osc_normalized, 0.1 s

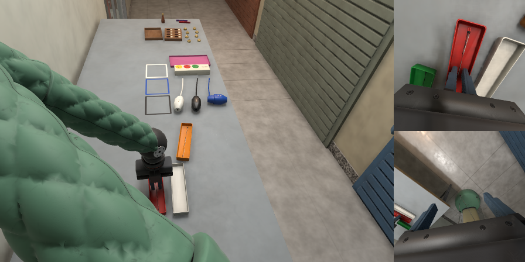R 641 31 371, 0 0 -100, 0 -100 0, 110. L 430 647 20, 0 0 -100, 60 -80 0, 12. Camera 34 334 751, 66 29 -69, 45 -89 5

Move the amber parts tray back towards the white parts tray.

[0.000, 0.000, 0.000, 0.000, 0.000, 0.000, -1.00, -0.001, 0.002, 0.017, 0.000, 0.000, 0.000, 0.78]
